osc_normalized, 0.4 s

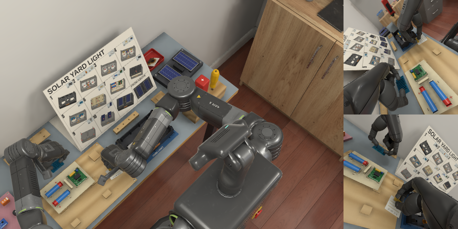R 391 96 912, 0 0 -100, 99 -13 0, 4, tips 15 35 125, 24 55 125, 6 54 125, -10 40 59, -21 40 53. L 528 233 927, 0 12 -99, 0 99 12, 15, tips 17 -26 107, 17 -66 108, 6 -45 63, -10 -43 56, -22 -41 51. Base. Camera -116 462 2347, 30 -41 -86, -73 -68 6

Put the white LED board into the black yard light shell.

[0.157, -0.566, 0.027, 0.001, -0.002, 0.138, 1.00, 0.000, 0.000, 0.000, 0.000, 0.000, 0.000, 0.000, 0.000, 0.000, 0.000, 0.006, -0.006, -0.002, 0.006, -0.005, -0.001, -0.002, 0.001, 0.000, 0.000, 0.000, 1.00, 0.000, 0.000, 0.000, 0.000, 0.000, 0.000, 0.000, 0.000, 0.000, 0.000, 0.000, 0.000, 0.000, 0.000, 0.000, 0.000, 0.000, 0.000]
